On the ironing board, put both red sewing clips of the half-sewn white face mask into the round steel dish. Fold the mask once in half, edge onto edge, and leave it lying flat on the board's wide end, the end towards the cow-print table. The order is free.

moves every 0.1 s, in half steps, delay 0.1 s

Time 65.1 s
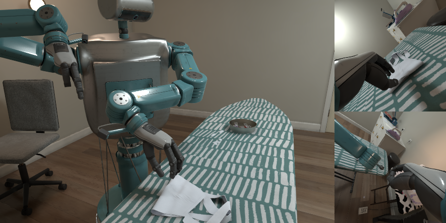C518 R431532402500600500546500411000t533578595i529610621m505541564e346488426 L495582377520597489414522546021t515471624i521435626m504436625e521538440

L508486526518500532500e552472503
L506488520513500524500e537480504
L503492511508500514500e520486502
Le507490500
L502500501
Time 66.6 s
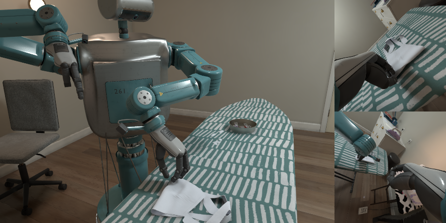C518 R432532402500600500546500411000t533578595i529610621m505541564e346488426 L498590383495600502411495546009t516465623i521442625m504440625e533534442

L498498499t502481493i499513495m500507497
L497470493t499504502i500496501m500499501
L493448484500502500500t499510503i501492502
L486458461500510500500t500509503i501494502
L478486443500516500500
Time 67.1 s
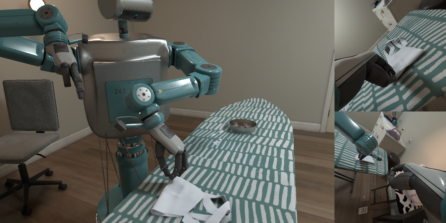C518 R432532402500600500546500411000t533578595i529610621m505541564e346488426 L497585382495600502412495547004t515462623i521443625m504442625e532532441

L479520450500514500500
L487544471
L496542488498502499500
L499524495498502499500
L500510500
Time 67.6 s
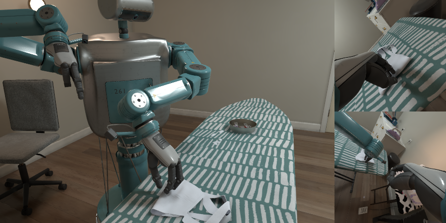C518 R432532402500600500546500411000t533578595i529610621m505541564e346488426 L493590372496600503416495554010t515466624i521440626m504441626e522533439

L500498500
L499472495e501478494
L493448484500502500500
L483458462500508500500
L476488443500514500500
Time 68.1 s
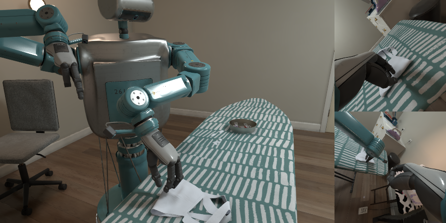C518 R432532402500600500546500411000t533578595i529610621m505541564e346488426 L493585370496600503417495555010t515466624i521440626m504441626e522529438

L480522451500512500500
L490544470
L497540486
L498524496
hold
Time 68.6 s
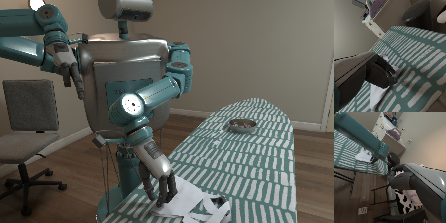C518 R432532402500600500546500411000t533578595i529610621m505541564e347488426 L489590360496600504421495561010t515466624i521440626m504441626e507530438

L501498498
L504468498
L509440496500502500500
L535444493498504499500
L561468488498504499500
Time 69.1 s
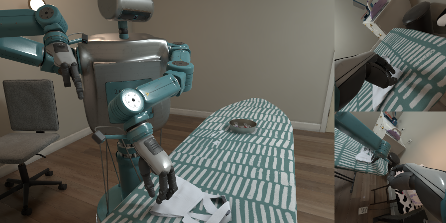C518 R431532402500600500546500411000t533578595i529610621m505541564e346488426 L490584360496600503421495561010t515466624i521440626m504441626e509528437

L581488481499504497500e553488501
L591496477498506496500e552490503
L595500478498506496500e550498507
L595502478497506498500e544506508
L588508478497506498500
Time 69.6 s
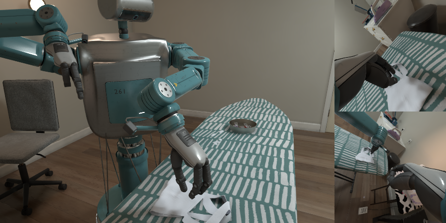C518 R431532402500600500546500411000t533578595i529610621m505541564e346488426 L510580355499600501424498565010t515466624i521440626m504441626e523525438

L576518483498506496500
L548540489
L519556495
L503546499
L500524500
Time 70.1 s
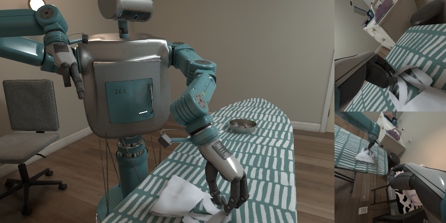C518 R432532402500600500546500411000t533578595i529610621m505541564e346488426 L527588351500600500427500568010t515466624i521440626m504441626e526529439

L500510500
L500496500
L500456500
L500420500
L500436500
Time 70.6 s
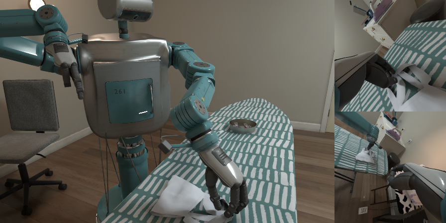C518 R432532402500600500546500411000t533578595i529610621m505541564e346488426 L527587351501600500427500568010t515466624i521440626m504441626e527529439

L500476500
hold
hold
L488478528t500502500i500498500m500498500
L478456557t500507500i500493500m500492500e576480520
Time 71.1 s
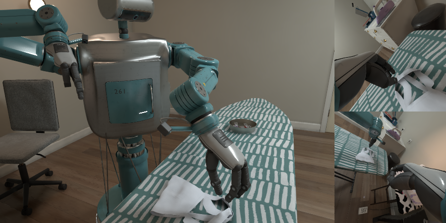C518 R432532402500600500546500411000t533578595i529610621m505541564e346488426 L527579351500600500427500568010t515466624i521440626m504441626e529526439

L476448572t500513500i500488500m500487500
L474450575502500501500t500515500i500485500m500485500
L472448574
L473446572
L473446572e530474516
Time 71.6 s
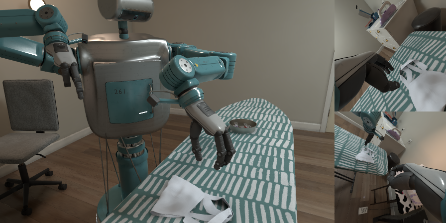C518 R432532402500600500546500411000t533578595i529610621m505541564e346488426 L520567368500600499427501568041t515481625i522425626m504425626e546521445

L472450570
L482468545
L494488517
hold
hold
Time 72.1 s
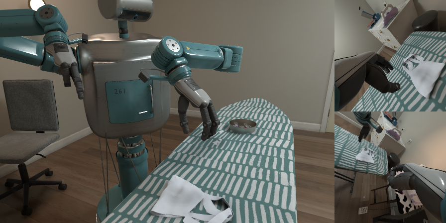C518 R432532402500600500546500411000t533578595i529610621m505541564e346488426 L515557382500600499427501568045t515483624i522423626m504423626e551517448

hold
hold
hold
hold
hold
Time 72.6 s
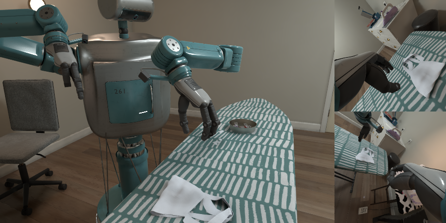C518 R432532402500600500546500411000t533578595i529610621m505541564e346488426 L515557382500600500427500568045t515483624i522423626m504423626e551517448

hold
hold
hold
hold
hold
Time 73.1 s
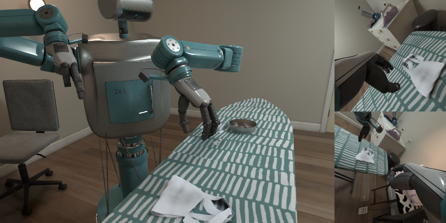C518 R432532402500600500546500411000t533578595i529610621m505541564e346488426 L515557382500600500427500568045t515483624i522423626m504423626e551517448

done
